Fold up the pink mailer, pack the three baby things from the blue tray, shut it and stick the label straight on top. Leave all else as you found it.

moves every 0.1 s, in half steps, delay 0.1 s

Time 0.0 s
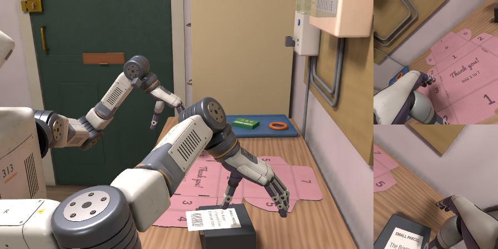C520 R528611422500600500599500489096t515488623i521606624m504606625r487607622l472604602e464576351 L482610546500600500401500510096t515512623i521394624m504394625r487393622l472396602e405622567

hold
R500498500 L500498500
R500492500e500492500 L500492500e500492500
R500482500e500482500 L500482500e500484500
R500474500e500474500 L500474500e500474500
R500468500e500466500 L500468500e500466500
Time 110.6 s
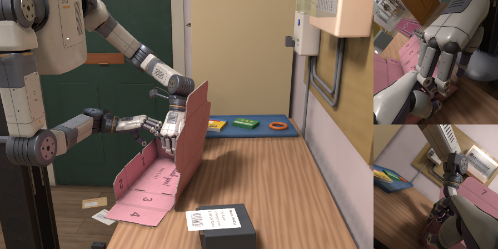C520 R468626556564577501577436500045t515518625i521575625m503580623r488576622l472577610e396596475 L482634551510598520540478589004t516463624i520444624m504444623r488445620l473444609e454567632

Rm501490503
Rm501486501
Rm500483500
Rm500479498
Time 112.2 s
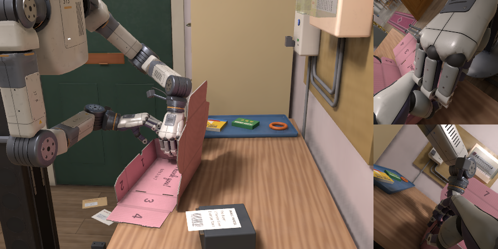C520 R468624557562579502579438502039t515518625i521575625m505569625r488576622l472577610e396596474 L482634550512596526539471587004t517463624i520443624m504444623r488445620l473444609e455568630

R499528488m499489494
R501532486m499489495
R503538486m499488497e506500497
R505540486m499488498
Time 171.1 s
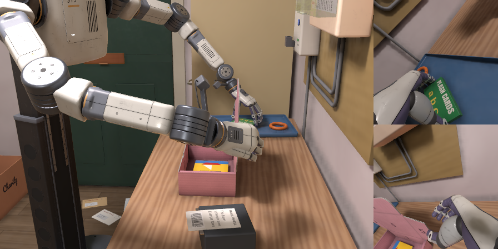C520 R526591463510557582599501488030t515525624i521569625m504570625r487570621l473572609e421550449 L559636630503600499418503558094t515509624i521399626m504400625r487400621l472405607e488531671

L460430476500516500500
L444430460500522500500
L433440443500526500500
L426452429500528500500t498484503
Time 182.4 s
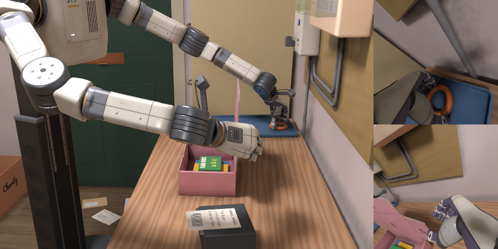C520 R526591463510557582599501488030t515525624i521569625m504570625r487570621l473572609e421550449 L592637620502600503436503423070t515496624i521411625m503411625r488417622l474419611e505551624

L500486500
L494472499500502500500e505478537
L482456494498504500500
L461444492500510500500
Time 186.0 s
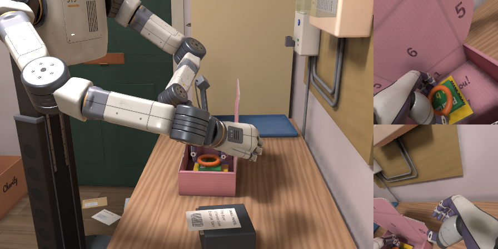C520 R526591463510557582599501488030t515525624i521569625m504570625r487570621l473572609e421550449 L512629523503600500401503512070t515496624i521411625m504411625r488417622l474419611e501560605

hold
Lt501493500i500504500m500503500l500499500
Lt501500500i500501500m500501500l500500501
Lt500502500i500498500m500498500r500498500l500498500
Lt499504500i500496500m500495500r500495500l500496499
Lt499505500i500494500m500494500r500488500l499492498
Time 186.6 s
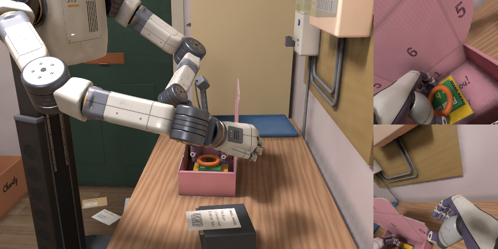C520 R526591463510557582599501488030t515525624i521569625m504570625r487570621l473572609e421550449 L512629523503600500401503512074t516498624i521409625m504409625r488416622l474418611e501560605

Lt500503500i500496500m500497500l499491497
Li500499500l499492497
Lt500499500l499495498
Ll500498500
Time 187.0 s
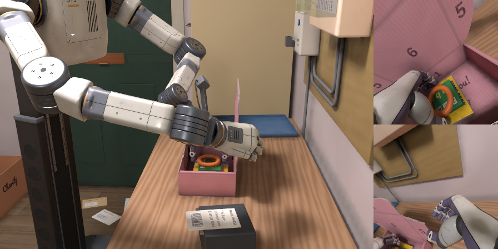C520 R526591463510557582599501488030t515525624i521569625m504570625r487570621l473572609e421550449 L512629523503600500401503512081t515502624i521405625m504405625r487405622l473408608e501560605

hold
L500490500l500499500
L500472500l500498499e512484501
L500454500
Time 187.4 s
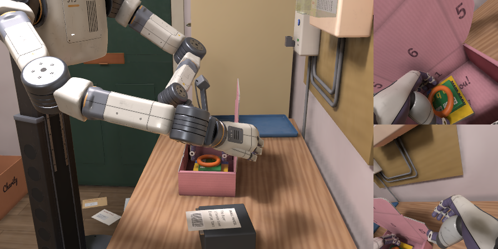C520 R526591463510557582599501488030t515525624i521569625m504570625r487570621l473572609e421550449 L512628523503600500401503512081t515501624i521405625m504405625r487405622l473406607e501560606

L500444500
L500452500
L500474500l499497499
L500492500
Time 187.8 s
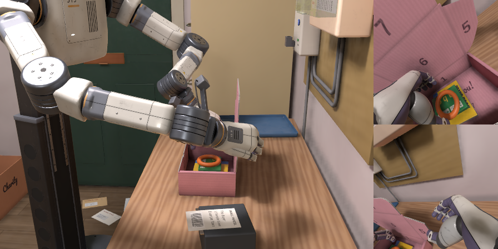C520 R526591463510557582599501488030t515525624i521569625m504570625r487570621l473572609e421550449 L512619523503600499401503512081t515501624i521405625m504405625r487405622l473407608e504556606

hold
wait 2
R496500498 L500500498500502500500 B500499502
R494500497500502500500 L498500498 B501497505
R490500495500504500500 L496500496500502500500 B502495507
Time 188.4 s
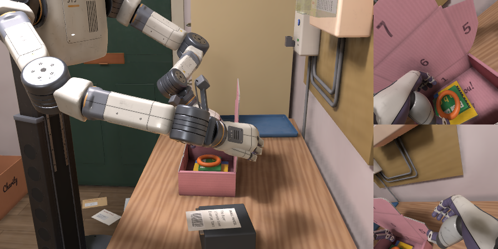C520 R526591463510557582599501488030t515525624i521569625m504570625r487570621l473572609e421550449 L512618523503600500401503512081t515501624i521405625m504405625r487405622l473404607e504556606

R487502493500504500500 L496500496500504500500 B502494509
R483502490500504500500 L495500493500506500500 B502493511
R481498492500506500500 L494500495500506500500 B503492513
R479498492500506500500 L493500493500506500500 B504491514
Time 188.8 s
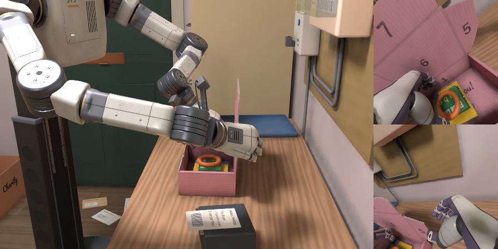C520 R526591462509557582599501488030t515525624i521569625m504570625r487570621l473572609e419551445 L512618523503600500401503512081t515501624i521405625m504405625r487405622l473404607e502556607

R477502490500508500500 L493500491500508500500 B503490516
R475502488500508500500 L491500491500508500500 B503489518
R471498487500508500500 L491498491500508500500 B504488519
R473500487500508500500 L493500491500508500500 B504486520
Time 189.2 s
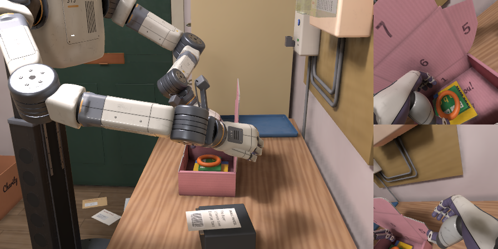C520 R526591463510557581599501487030t515525624i521569625m504570625r487570621l473572609e418552438 L512618523503600500401503512081t515501624i521405625m504405625r487405622l473404607e499556607

R473500485500510500500 L493500489500510500500 B504486521
R469500485502510500500 L491500489500510500500e504492496 B504485523
R469500485500510500500 L493500489500510500500 B504485523
R469500485500510500500 L493500491500510500500 B504485523
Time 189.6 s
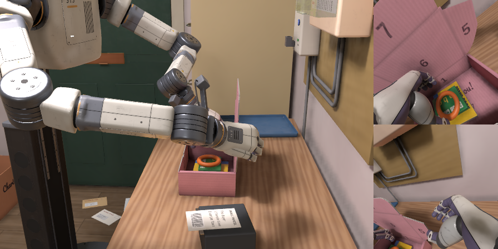C520 R526591462510557582599501487030t515525624i521569625m504570625r487570621l473572609e416552429 L512618522503600499401503512081t515501624i521405625m504405625r487405622l473404607e496555607

R471500485500510500500 L495500489500510500500 B503485523
R471500485500510500500 L495500489500510500500 B503484524
R471500485500510500500 L495500487500510500500 B503484523
R473500483500510500500 L495500487500510500500 B502485522
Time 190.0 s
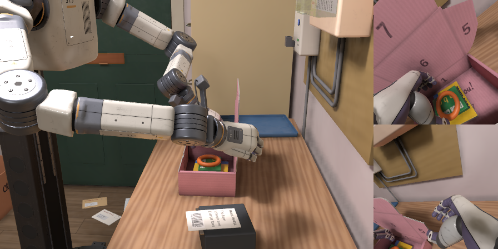C520 R526591462510557581599501487030t515525624i521569625m504570625r487570621l473572609e417551420 L512618522503600500401503512081t515501624i521405625m504405625r487405622l473404607e491554608

R475502486500510500500 L495500489500510500500 B502486521
R477500488500508500500 L497500492500510500500 B502486521
R479500488500508500500 L499500492500508500500 B501487520
R481498486500508500500 L499500490500508500500 B501488518
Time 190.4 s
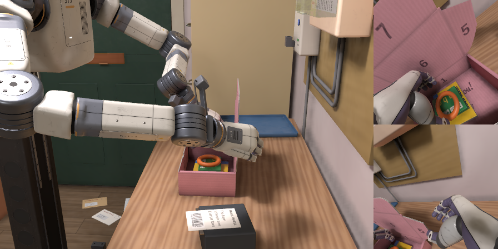C520 R526591462510557581599501487030t515525624i521569625m504570625r487570621l473572609e417549412 L512618522503600500401503513081t515501624i521405625m504405625r487405622l473404607e487554608

R481500488500508500500 L497500492500508500500 B501489517
R483502490502506500500 L499502492500506500500 B501489515
R487500493502506500500 L499500494500506500500 B501491514
R491498491500506500500 L501500494 B500492512
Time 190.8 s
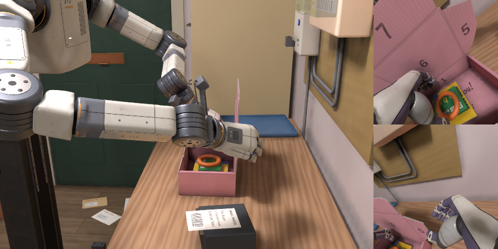C520 R526591462510557582599501487030t515525624i521569625m504570625r487570621l473572609e419548406 L512618522503600500401503513081t515501624i521405625m504405625r487405622l472404607e483554607

R491500493 L500500496500504500500 B500494509
R490500495500502500500 L498500496500504500500 B500495507
R494500495500502500500 B500497505
B500498503
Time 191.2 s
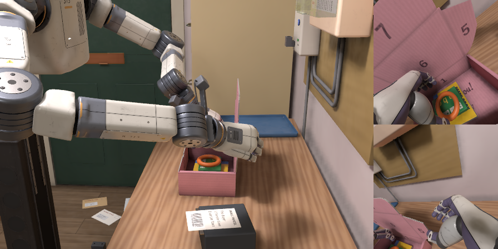C520 R526591461510557582599501487030t515525624i521569625m504570625r487570621l473572609e420547403 L512618522503600500401503513081t515501624i521405625m504405625r487405622l473404607e480554607

hold
R500500502
hold
hold
hold
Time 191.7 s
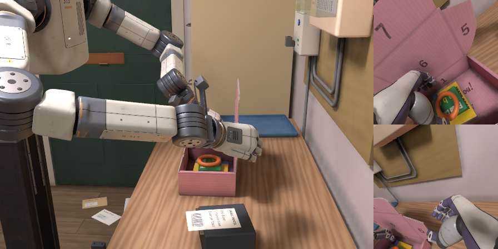C520 R526591462510557582599501487030t515525624i521569625m504570625r487570621l473572609e420546402 L512618522503600500401503513081t515501624i521405625m504405625r487405622l472404607e480553607

R500498500 L501492514496500502500t500488500i500511500m500510500r500510500l500508502
R502494502500500498500 L503484534492500503500t500486500i500514500m500512500r500512500l500511502
R502492502 L504472561485500505500t500487500i500513500m500512500r500512500l500511501
R502494504 L506462581479500506500t500488500i500513500m500512500r500512500l500513500
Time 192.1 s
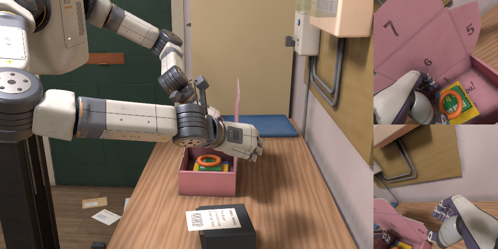C520 R526590462510557582599501487030t515525624i521569625m504570625r487570621l473572609e420546402 L512615526502600496401502513058t515490624i521417625m504415625r488415622l473414609e479553611

R500496502498500500500 L513456594473500507500t500490500i500512500m500512500r500512500l500512500e460456623
L517456594467500507500t500491500i500504500m500510500r500505500l500506500e448448624
L521458590463500507500t500498500i500504500r500505500l500504500
L524460587461500506500t500498500
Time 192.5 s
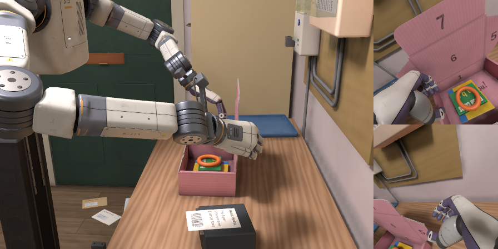C520 R526589462510558581599500487030t515525624i521569625m504570625r487570621l473572609e420546402 L515607544498597476401501512034t515478624i521428625m504429625r488427622l473426609e471545634

L526464583461500506500t500500499i500501500
L529464579461500506500t500494499i500502499m500502499
L533466572461500506500t500499500i500501500m500501500
L539468558461500504500t500496500i500502500m500502500
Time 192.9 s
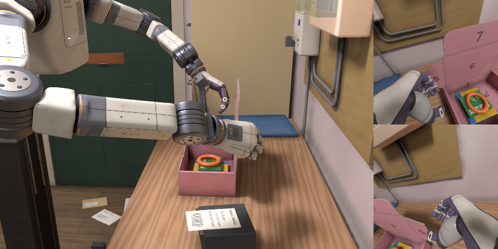C520 R526590462510557581599500487030t515525624i521569625m504570625r487570621l473572609e420546402 L520599559494587451401500512029t515475623i521431625m504431625r488430622l473428609e458535652

L535478535470500503500t501493499i500504500m500502500
L528486519480500502500t500499500i500499500m500499500
L522492506486500503500t500503501e516474496
L522492506486500503500
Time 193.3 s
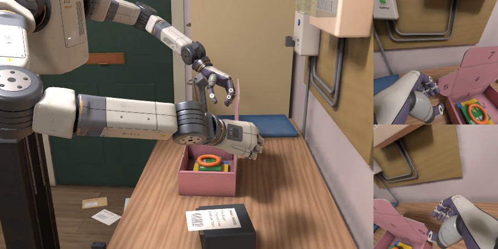C520 R526590462510558581599500487030t515525624i521569625m504570625r487570621l473572609e420546402 L526594566492576435401500512024t516472623i521432625m504432625r488430622l473428609e454529657

L522492506486500503500
L525492508486500503500
L531492509484498502500
L535490511480500502500e484558496
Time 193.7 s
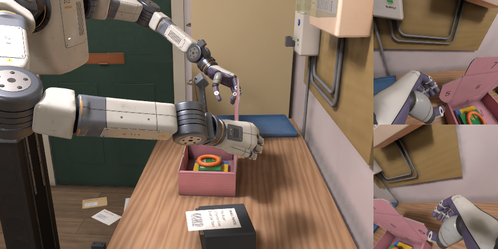C520 R526590462510557581599500487030t515525624i521569625m504570625r487570621l473572609e420546402 L530592566491570429401500512029t515475624i521431625m504431625r488430622l473428609e457525656

L535488511480500502500e484556494
L529490509482500502500
L520494504486500501500
hold
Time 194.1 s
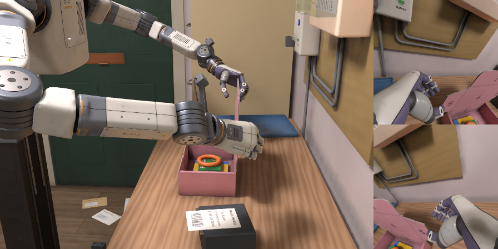C520 R526590462510558581599500487030t515525624i521569625m504570625r487570621l473572609e420546402 L538590569490559420401500512029t515475624i521431625m504431625r488430622l473428609e454535655

hold
hold
hold
R500512516 L498510484
R501524534r500498500l500498500 L497522468r500502500l500502500
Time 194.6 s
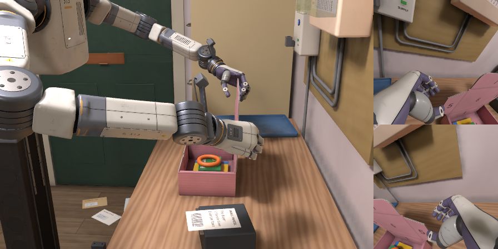C520 R526590462510558581599500487030t515525624i521569625m504570625r487570621l473572609e420546402 L538590568491557419401500512029t515475624i521431625m504431625r488430622l473428609e454538654

R503534551t500505499i500498500m500499500 L495534449t500495499i500501500m500501500
R505538555t500504500i500496500m500496500r500496500l500496500 L493540445t500496500i500503500m500505500r500505500l500504500
R504532545m500496500 L494532453500498500500i500504500
R501522530t500499500i500501500m500501500 L497522470r500502500
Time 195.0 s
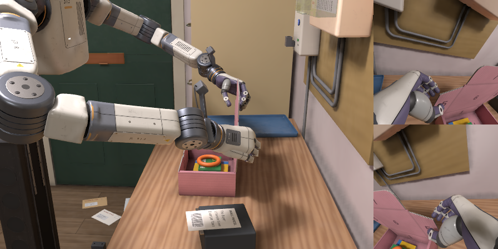C520 R527597472510557581599500487024t515528624i521567625m504567625r487567621l473569609e423549404 L537597558490557419401500512023t515472624i521433625m504434625r488434622l473432609e457541650

R501508514t500505499i500498500m500499500r500499500 L497510486t500496499i500501500
Rt500499500i500501500m500501500e495514506 Lt499500500i500501500
R500500500t500504499i500497499m500498499r500496500l500496500 Lt500496499i500501500m500501500r500505500l500505500
R500504504t500502501i500496500m500496500r500495500l500495500e493520509 L500502498t500497500i500503500m500505500l500504500
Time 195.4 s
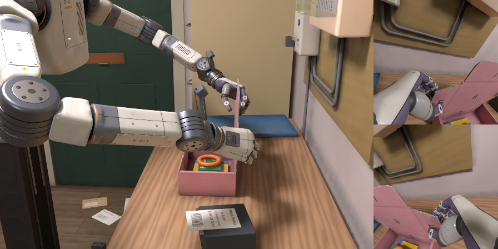C520 R527598475510558581599500487022t515530624i521566625m504567625r487565621l473567609e425551406 L537599556491557418401500511019t515470624i521435625m504436625r488435622l473433609e459543648

R503506510i500497501r500495500l500495500e497520512 L499506492i500503500r500505500l500504500
R501508510t500502501i500497501m500496501r500495500l500495500e497516510 L499508490t500498501i500504501m500505500r500505500l500504500
Rt500504500i500495500m500496500r500495500l500495500 Lt500498501i500504501m500505500r500505500l500504500
Rt500505500i500494500m500495500r500495500l500495500 Lt500497500i500505500m500505500r500506500l500504500
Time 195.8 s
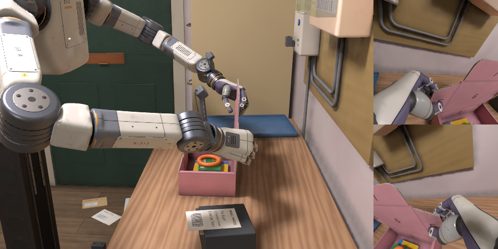C520 R527600476510557581599500487014t515533625i521562626m504562625r487558622l473561609e424555408 L537600554491557418401500511011t515466624i521439626m504441625r488442622l473439609e460543647

R500500500t500505500i500494500m500495500r500495500l500495500 Lt500495500i500507500m500505500r500506500l500504500
R498502500500506500500t499505500i500494500m500495500r500495500l500495500 L496500498500496500500t500495500i500507500m500505500l500504500
R494502501500514500500t499505500i500494500m500495500 L492500497500488500500t499495500i500507500m500504500r500501499l500504500
R487502505500518500500t499500500m500495500r500500499 L488498495500484500500t500496498i500503498m500501499r500502499l500507500
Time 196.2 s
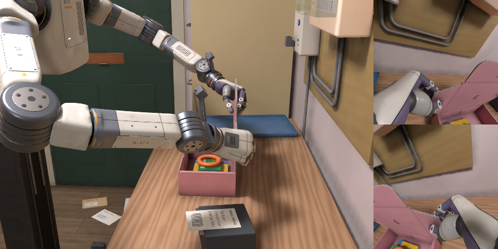C520 R527600476511557581599500486004t515537625i521555626m504557625r487553622l473555609e424554408 L536600554492557418401500510001t515463625i521445626m504447626r487448622l473444609e460542647

R485500507500518500500t500503499i500497499m500499500r500498499l500497500 L486500497500482500500t501490496i500505497m500502498
R487500511502516500500t501510497i500495498m500500499l500496500 L486500497500480502500t502484493i499507496m500504497
R489500509502518500500t502517494i499493497m500498498r501498499 L488498499500480502500t503483494r501503499l500501500
R485500509502526500500t503520493i499490496m500496498r501497499 L486498499500476500500i499507497r501504498e519468490
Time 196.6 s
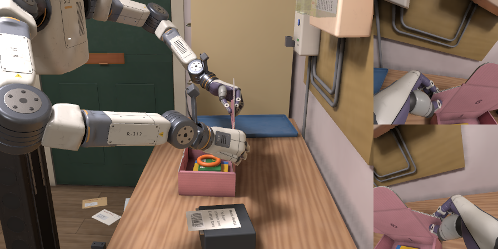C520 R525600477521558579597500474000t515538625i521552626m504554625r487553622l473551609e420555407 L535600554502557418400500498000t515461624i521448625m504447625r487447622l473450609e466530647

R481500510500534500500t503518493 L480498496498468500500m501505498
R477500512502540500500 L476500494498464502500
R479500514504542500500r501496498e438592584 L477500490498464502500t503485494
R481500514506542501500r501495498e445586593 L477500488496462502500
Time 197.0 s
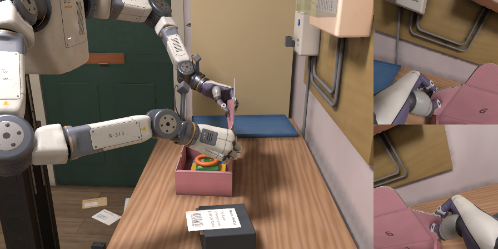C520 R521600478540557572587500452000t515540624i521553626m504554625r487554622l473549609e408571417 L532600554521557421403500474000t515460624i520448625m504447625r487447622l473450609e469525645

R482502518506542501500e452578604 L475502484494460503500
R482502520508542501500e455570614 L476502482494460503500
R482502522508540501500 L474502479494462503500e498562478
R484504523508534501500i499488495r500497499 L476504476492468503500i500509497r500502499e462606496
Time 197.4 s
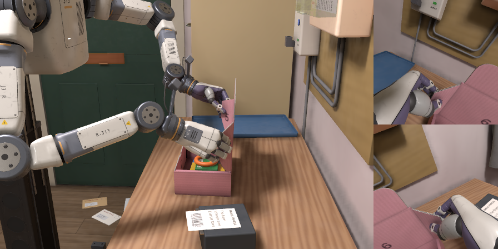C520 R519600480556555561573502431000t515541624i521553626m504554625r488553622l473549609e398586435 L528600553539555426412498452000t515460624i520447625m504447625r487448621l473450609e472528641

R488504519506526501500 L483504484494474503500e439620506
R490504517506520501500 L489504491496480502500e448596497
R493506515506518503500e491514553 L491504491496482502500e469566487
R492506519506520503500e495510550 L487504485494480501500e486550475
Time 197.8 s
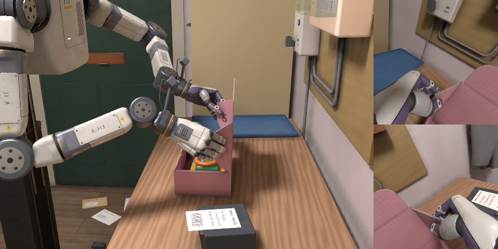C520 R516600483568553550556505418000t515540624i522554626m504554625r487552621l473549609e393593452 L525600551553554434424495435000t516460624i521447626m504448625r487449621l473450609e463548641

R487508527508528503500e496512560 L482508478494472503500e496554457
R482512536510534503500e493512570 L473512471491466505500
R478520542512532503500e494510566 L467518465489468507500
R474526544510526503500e492504545 L465524467489474507500r501500500e483566442
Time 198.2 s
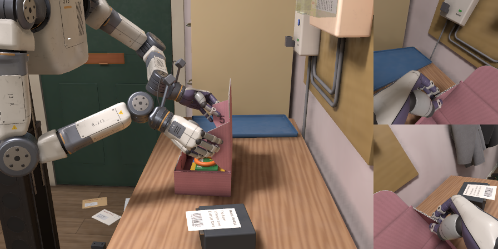C520 R514600485576552539541509409000t516540624i522554626m504554625r487552621l473549609e391595463 L522600548563552442437492423000t516461624i521447626m504447625r487449621l473450609e462558634

R470536537508516505500e489500511 L462534474493484505500e463564462
R469544529e486496481 L461544484496494504500e454556480
R470552521e486496462 L467550491e456540494
R476556516e488496461 L472550495
